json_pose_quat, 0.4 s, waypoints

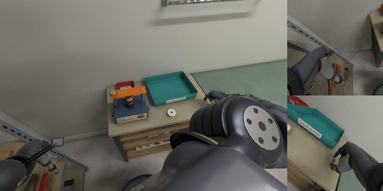R 173 -681 44, 23 4 -97, 92 -33 21, 12, tips 15 27 125, 15 65 126, 6 44 66, -10 42 59, -21 41 53. L 420 120 201, 0 0 -100, -100 0 0, 96, tips 15 12 123, 21 -106 124, 4 -106 125, -13 -107 122, -28 -104 102. Base. Head -43 50. Camera 106 -53 685, 47 -44 -77, -68 -73 0
{"right": {"position": [0.173, -0.681, 0.044], "rotation": [0.054, 0.809, 0.575, 0.107], "gripper": 0.012, "thumb": [0.015, 0.027, 0.125], "index": [0.015, 0.065, 0.126], "middle": [0.006, 0.044, 0.066], "ring": [-0.010, 0.042, 0.059], "little": [-0.021, 0.041, 0.053]}, "left": {"position": [0.420, 0.120, 0.201], "rotation": [0.001, -0.708, 0.707, 0.000], "gripper": 0.096, "thumb": [0.015, 0.012, 0.123], "index": [0.021, -0.106, 0.124], "middle": [0.004, -0.106, 0.125], "ring": [-0.013, -0.107, 0.122], "little": [-0.028, -0.104, 0.102]}, "base": [0.000, 0.000, 0.000], "head": [-0.750, 0.876]}

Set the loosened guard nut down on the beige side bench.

{"right": {"position": [0.176, -0.673, 0.042], "rotation": [-0.033, 0.845, 0.489, 0.215], "gripper": 0.000, "thumb": [0.015, 0.034, 0.123], "index": [0.015, 0.059, 0.125]}}
